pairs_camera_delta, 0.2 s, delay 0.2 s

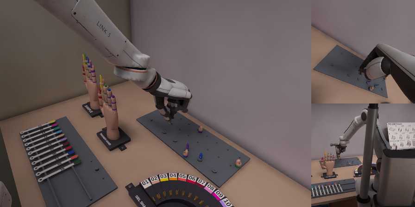R 53 45 756, 7 80 59, 82 -38 42, 0, tips 21 58 176, 23 76 178, 9 64 89, -14 60 80, -31 59 73. Base. Camera 548, 2 -84 -54

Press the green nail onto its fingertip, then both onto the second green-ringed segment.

position x=+21 y=-3 z=-20 rotation rx=-2.2 ry=-4.6 rz=+0.1 thumb thumb_x=+2 thumb_y=+14 thumb_z=-5 index index_x=+3 index_y=-13 index_z=-5 middle middle_x=+0 middle_y=+0 middle_z=-1 ring ring_x=+0 ring_y=+1 ring_z=+0 little little_x=+1 little_y=+0 little_z=+0 | base forward=+0 left=+0 turn_left=+0.0
